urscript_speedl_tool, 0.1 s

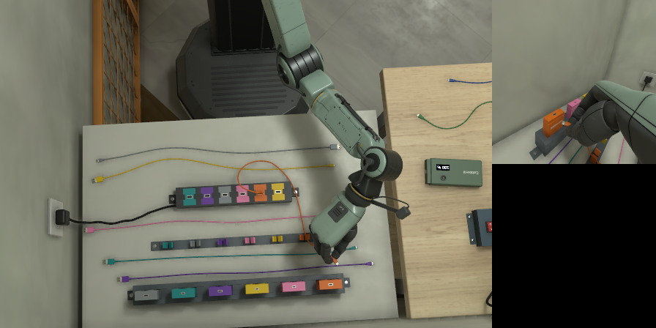R 210 1302 41, 4 85 -52, -86 -23 -45, 0, tips 19 48 148, 22 67 150, 8 54 76, -14 51 67. Base. Camera 2269, 0 98 20, 100 0 0

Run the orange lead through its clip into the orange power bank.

speedl(in_tool([0.030, 0.044, -0.081, -0.07, 0.01, -1.23]), a=5)
rq_move(255)
set_thumb([0.000, 0.000, 0.000])
set_index([0.000, 0.000, 0.000])
set_middle([0.000, 0.000, 0.000])
set_ring([0.000, 0.000, 0.000])
set_base([0.000, 0.000, 0.00])
